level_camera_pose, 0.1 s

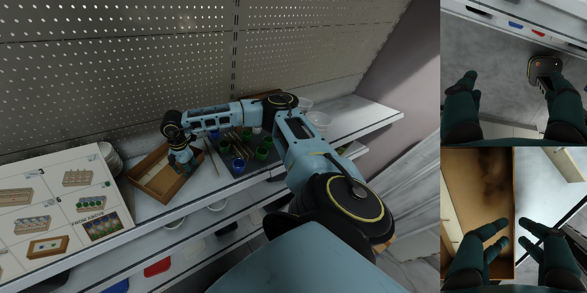R -140 474 364, 0 100 0, 87 0 -48, 15, tips 18 -16 131, 19 16 131, -19 16 131, -19 -17 131. L -520 419 -162, 0 100 0, 74 0 67, 112, tips 19 66 131, 19 -66 131, -19 -66 131, -19 66 131. Base. Head -42 43. Camera 543, 0 69 73, 100 0 0
R465618341500600500587500452015t500500500i500500500m500500500r500500500 L370605209500600500574500567112t500500500i500500500m500500500r500500500 B500500500 E500500

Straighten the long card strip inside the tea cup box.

R465621341500600500587500452015t500501500
